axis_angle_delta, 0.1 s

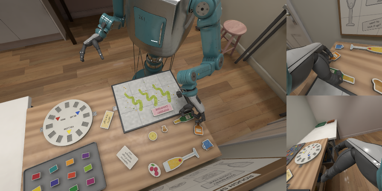R 440 -191 118, 65 51 -56, 58 -81 -7, 96, tips 15 -12 123, 21 106 124, 4 106 125. L 440 436 47, 50 4 -86, 10 -100 1, 36, tips 15 -11 112, 15 -82 114, 6 -43 74. Base. Camera 734 329 676, -40 -23 -89, -53 84 2

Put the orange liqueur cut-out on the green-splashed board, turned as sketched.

right position: 0.0 0.0 0.0
left position: -0.5 3.0 0.0; rotation: -0.01 0.00 1.00 9.1; gripper: 3.6; thumb: 0.0 0.0 0.0; index: 0.0 0.0 -0.1; middle: 0.0 0.0 0.0
base: 0.0 0.0 0.0
